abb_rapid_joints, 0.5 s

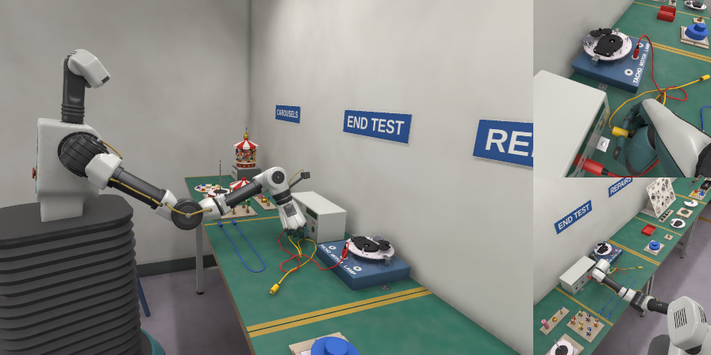R joints 56 20 64 -7 -93 105, 650 -473 827, 49 18 -85, -27 -90 -34, 2, tips 17 34 106, 18 58 108, 7 44 65, -10 43 57, -22 41 52. Torso joints 225. Base. Camera -52 -1199 1281, 58 78 -25, 81 -59 3
MoveAbsJ [55.9,19.9,63.5,-6.6,-93.3,104.9], vmax, fine, tool0;
g_MoveTo 2.5;
Set_thumb [16.9,33.7,106.3];
Set_index [18.5,58.3,107.7];
Set_middle [6.6,44.2,65.0];
Set_ring [-10.1,42.7,57.3];
Set_little [-21.6,41.0,52.1];
Set_torso [224.6];
Set_base [0.0,0.0,0.0];

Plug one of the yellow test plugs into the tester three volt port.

MoveAbsJ [56.7,19.3,61.5,-8.4,-91.3,108.3], vmax, fine, tool0;
g_MoveTo 0.0;
Set_thumb [17.9,38.7,104.3];
Set_index [19.0,54.1,105.8];
Set_middle [6.6,45.2,63.0];
Set_ring [-10.1,42.7,56.6];
Set_little [-21.9,41.6,51.4];
Set_base [0.0,-0.1,0.0];
